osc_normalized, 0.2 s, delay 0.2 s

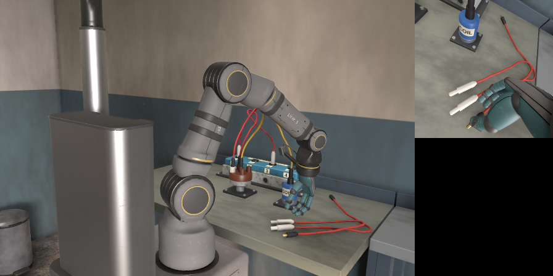R 399 -96 73, -48 31 -82, 78 -27 -56, 27, tips 12 20 105, 18 59 105, 3 60 106. Base. Camera -478 -504 463, 75 63 -19, 64 -77 1

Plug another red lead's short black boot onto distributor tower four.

[0.003, -0.014, 0.011, -0.120, 0.041, -0.190, 0.32, 0.000, 0.000, 0.000, 0.000, 0.000, 0.000, 0.000, 0.000, 0.000, 0.000, 0.000, 0.000]
